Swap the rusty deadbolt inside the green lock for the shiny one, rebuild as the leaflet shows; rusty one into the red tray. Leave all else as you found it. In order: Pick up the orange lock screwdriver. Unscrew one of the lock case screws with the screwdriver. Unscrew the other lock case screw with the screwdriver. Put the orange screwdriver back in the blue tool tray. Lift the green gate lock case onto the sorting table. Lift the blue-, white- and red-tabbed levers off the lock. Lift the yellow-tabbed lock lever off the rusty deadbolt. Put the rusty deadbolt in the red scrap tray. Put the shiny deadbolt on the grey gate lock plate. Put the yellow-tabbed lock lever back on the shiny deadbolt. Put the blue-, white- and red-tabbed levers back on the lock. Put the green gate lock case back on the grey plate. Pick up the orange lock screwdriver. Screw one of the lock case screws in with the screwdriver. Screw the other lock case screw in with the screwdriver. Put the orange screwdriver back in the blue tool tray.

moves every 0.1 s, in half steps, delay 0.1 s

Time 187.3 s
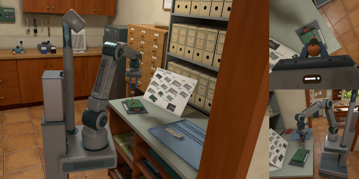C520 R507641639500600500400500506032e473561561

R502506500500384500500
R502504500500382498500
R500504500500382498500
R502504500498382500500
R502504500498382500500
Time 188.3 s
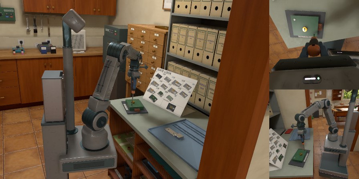C520 R507641640500600501547501412032e479562558

R502504500498382500500
R500504498500382498500
R500504500498382498500
R500504500498382498500e528508495
R502504498498382498500
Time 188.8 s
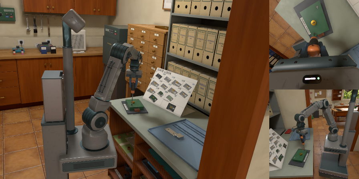C520 R507641640500600500600500500032e484563558

R502504498500382500500
R502504498500382498500
R500504498500382498500
R500504498500380498500
R502504498500380498500
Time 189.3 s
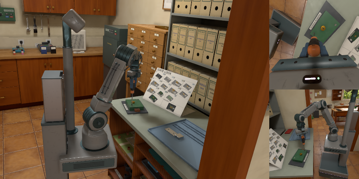C520 R507641640500600500548500588032e490565556

R502504498500382500500
R502504498500382500500e543518491
R502504498500382500500
R502504498500390500500
R502504498500430500500
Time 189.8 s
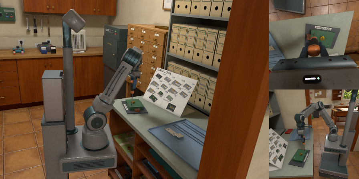C520 R507641640500600500446500584032e500568554

R500504498500472500500
hold
hold
R500496500
R500492500498508500500
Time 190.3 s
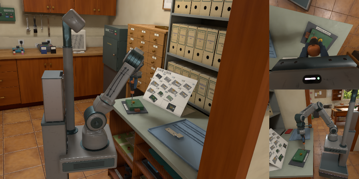C520 R507641639500600500429500570032e503570553

R500490500498550500500
R500492500500594500500
R500498502500616500500
R500500500500620500500
R500498500500620500500
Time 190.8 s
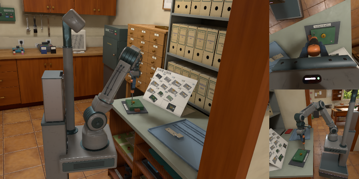C520 R507640640500600500489500599032e497567554

R500498500500620500500
R502500500498620500500
R502500500498620500500
R502498500500620500500
R502498500502620500500
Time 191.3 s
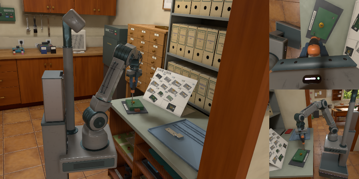C520 R507640640500600499584500554032e488564556

R500500500500620502500
R500500500500620502500
R502498500500620500500
R502498498500620500500
R500500498500620502500
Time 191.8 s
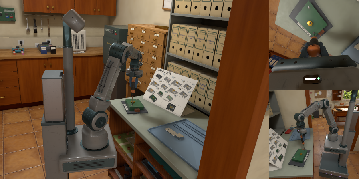C520 R507640640500600500586500449032e482562558

R500500498500622502500
R500498498500622500500
R500500498498620500500
R500500498500620500500
R500500500500620500500
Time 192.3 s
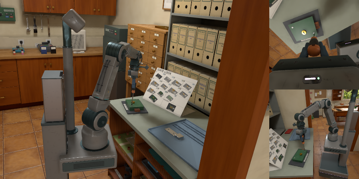C520 R507640639500600500493500400032e477561559

R500498498500620500500
R498500500500612502500e494500501
R500506500500572500500
R500512498500520500500
R500510500500456500500
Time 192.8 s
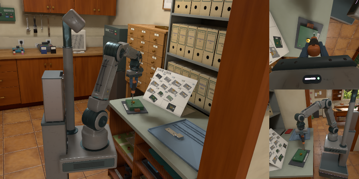C520 R507641639500600500419500441032e475561560

R502504498500406500500
R502504500498382500500
R502504500498378498500
R500504500500378498500
R502504498500378500500
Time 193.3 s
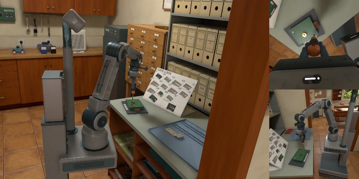C520 R507641640500600501494501400032e477561559

R502504500498376498500
R500504500498376498500
R500504500498378498500
R500504498498378498500
R500504498498376498500
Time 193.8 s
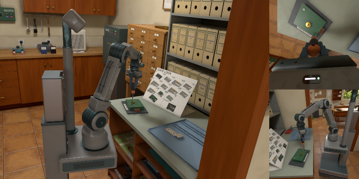C520 R507641640500600501587501450032e481562558

R502504498498376498500e529508493
R502504498500378498500
R502504498500378498500
R500504498500378498500
R500504500498378498500
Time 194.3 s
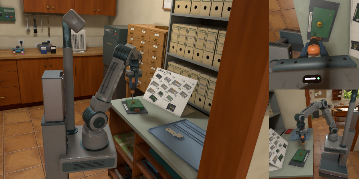C520 R507641640500600501583500556032e488564556

R502504498500376498500
R502504498500376498500
R502504498500378498500
R502504498500378498500
R502504498500378500500e545522490
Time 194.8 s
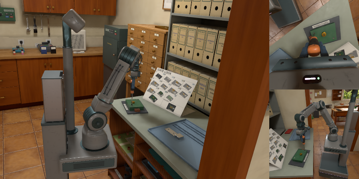C520 R507641640500600500487500599032e495566554

R502504498500384500500
R502504500500426500500
R500504498500472500500
R500504498500494500500
hold
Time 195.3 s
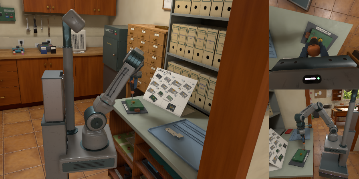C520 R507641639500600500429500571032e503570553

hold
R500498500
R500492500498508500500
R500490500498548500500
R500492500500592500500
R500498502500616500500
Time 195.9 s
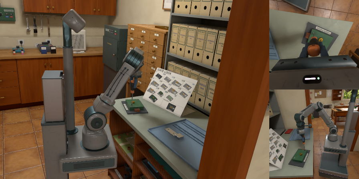C520 R507640639500600500440500580032e501569553

R500498502500620500500
R500498500500620500500
R500498500500620500500
R502500500498620500500
R502500500498620502500
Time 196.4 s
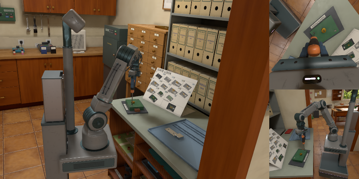C520 R507640640500600500543500590032e491565555

R500498500500620500500
R502498500500620500500
R500500500500620500500
R502500500500622500500
R500498498500620500500
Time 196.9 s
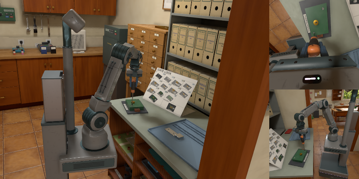C520 R507640640500600500600500502032e484563557

R500498498500620502500
R502500498500620502500
R502500498500620500500
R500500498500620500500
R500498500500622500500
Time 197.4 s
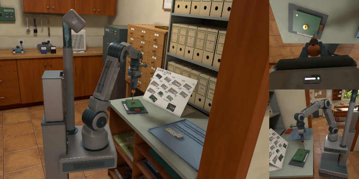C520 R507640639500600500546500411032e479562559

R500500500500622500500
R498500498500620502500
R498500498500620500500
R500500498500612500500e494498501
R500506500500572500500
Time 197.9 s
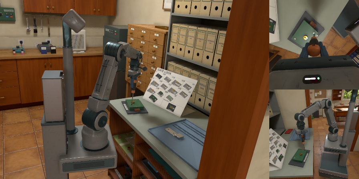C520 R507640639500600500441500419032e475561560

R502512500500520500500
R500510500500454500500
R502504498500406500500
R502504500500384500500
R500504500498378498500
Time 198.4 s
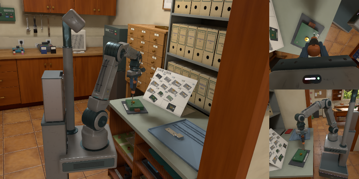C520 R507641639500600501443501418032e476561560

R500504500498376498500
R502504500498376500500
R502504498498378500500
R500504498498378498500
R500504498500376498500
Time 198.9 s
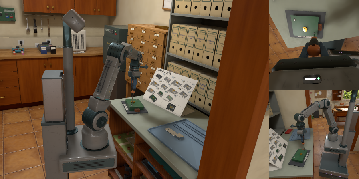C520 R507641640500600501548501412032e480562559

R500504498498376498500
R500504500498378498500
R500504500498378498500
R502504498500376498500e529508493
R502504498500376498500
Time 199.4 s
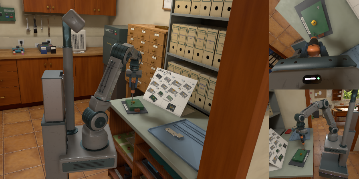C520 R507641640500600500600500503032e485563557

R502504498500378498500
R500504498500378498500
R500504498500378498500
R502504498500376498500
R502504498500376498500
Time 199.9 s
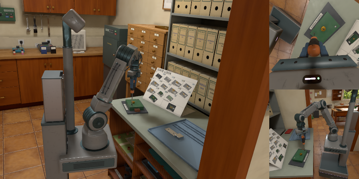C520 R507641640500600500541500591032e492565555

R502504498500378498500e543520493
R502504498500378498500
R502504498500386500500
R502504498500426500500
R502504500500470500500
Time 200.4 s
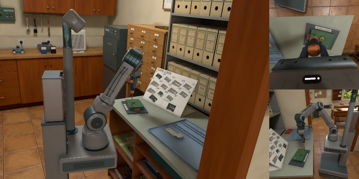C520 R507641640500600500439500579032e502570553

hold
hold
R500498500
R500492500500508500500
R500490500500548500500
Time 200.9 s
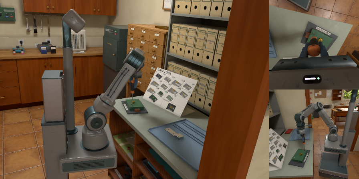C520 R507641640500600500429500570032e503570553

R500492500500592500500
R500496500500616500500
R500498502500620500500
R500498500498620500500
R500500500498620500500
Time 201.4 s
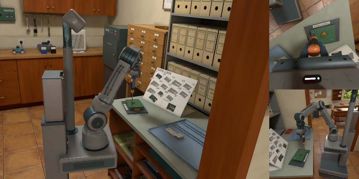C520 R507639640500600500500500600032e495566554

R502500500500620500500
R502498500500620500500
R500498500500620500500
R500500502500620500500
R500500500500620502500
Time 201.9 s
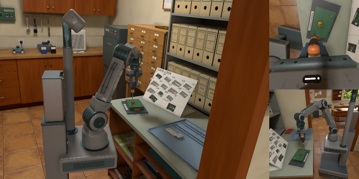C520 R507639640500600500589500545032e487563556

R502500498500620502500
R502498498500620500500
R500498498500620500500
R500500500500622500500
R500500498500622502500
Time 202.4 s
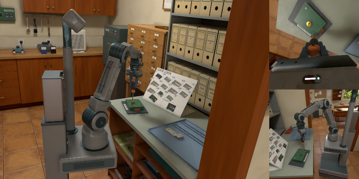C520 R507639640500600500580500440032e481562558

R500500498500620502500
R500498498500620500500
R500500500500620500500
R500500500500620500500
R500500498500620500500
